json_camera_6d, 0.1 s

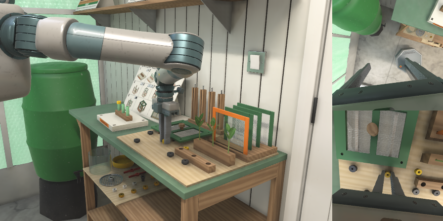R -5 120 1198, 0 97 26, 55 22 -80, 21. L -771 -283 1470, 0 96 26, 86 14 -50, 128. Base. Camera 456, 0 -96 -26
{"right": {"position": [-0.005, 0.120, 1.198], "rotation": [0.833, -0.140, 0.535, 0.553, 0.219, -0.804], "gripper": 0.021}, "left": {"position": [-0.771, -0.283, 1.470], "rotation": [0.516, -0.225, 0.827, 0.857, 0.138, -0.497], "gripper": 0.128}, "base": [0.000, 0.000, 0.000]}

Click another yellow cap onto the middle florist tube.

{"right": {"position": [-0.013, 0.090, 1.200], "rotation": [0.833, -0.163, 0.529, 0.553, 0.223, -0.803], "gripper": 0.011}, "left": {"position": [-0.771, -0.283, 1.470], "rotation": [0.516, -0.226, 0.827, 0.857, 0.138, -0.497], "gripper": 0.128}, "base": [0.000, 0.000, 0.000]}
